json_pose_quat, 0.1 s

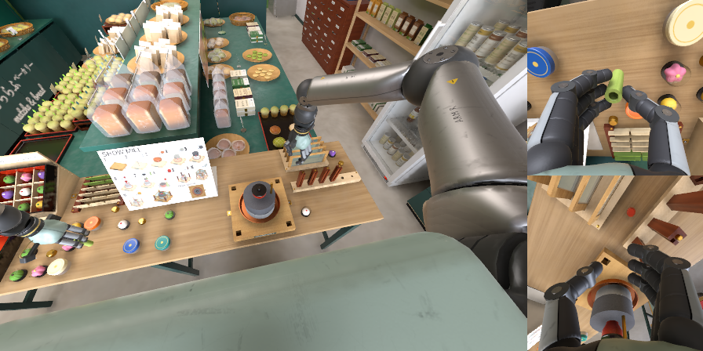R 599 -251 190, 0 0 -100, -75 -67 1, 34, tips 0 -26 145, 23 25 146, 0 25 146, -23 25 146. L 424 656 101, -2 -7 -100, 21 98 -7, 17, tips 0 17 144, 23 -13 146, 0 -18 147, -23 -11 146. Base. Camera 126 -10 803, 54 -11 -83, -19 -98 0
{"right": {"position": [0.599, -0.251, 0.190], "rotation": [0.003, 0.913, -0.408, -0.001], "gripper": 0.034, "thumb": [0.000, -0.026, 0.145], "index": [0.023, 0.025, 0.146], "middle": [0.000, 0.025, 0.146], "ring": [-0.023, 0.025, 0.146]}, "left": {"position": [0.424, 0.656, 0.101], "rotation": [0.006, -0.105, -0.994, 0.034], "gripper": 0.017, "thumb": [0.000, 0.017, 0.144], "index": [0.023, -0.013, 0.146], "middle": [0.000, -0.018, 0.147], "ring": [-0.023, -0.011, 0.146]}, "base": [0.000, 0.000, 0.000]}

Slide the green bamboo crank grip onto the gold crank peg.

{"right": {"position": [0.599, -0.253, 0.189], "rotation": [0.003, 0.960, -0.280, 0.000], "gripper": 0.035, "thumb": [0.000, -0.027, 0.145]}, "left": {"position": [0.426, 0.609, 0.124], "rotation": [0.007, -0.128, -0.991, 0.035], "gripper": 0.003, "thumb": [0.000, 0.014, 0.143], "middle": [0.000, -0.011, 0.145]}}
